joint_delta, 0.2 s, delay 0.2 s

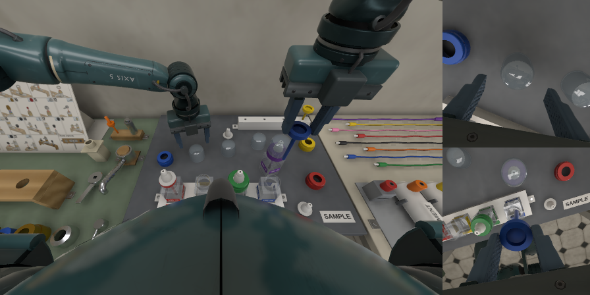R joints 121 45 -89 126 -60 96 -92, 306 -142 284, 1 -1 -100, -8 -100 1, 39. L joints 103 27 -113 103 -82 71 -93, 436 88 90, 1 0 -100, 26 -97 0, 75. Torso joints 360. Base. Head 0 52. Camera 104 0 481, 62 0 -79, 0 -100 0

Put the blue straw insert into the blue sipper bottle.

R412494434607376400535492 L500499500501499500500500 E499500
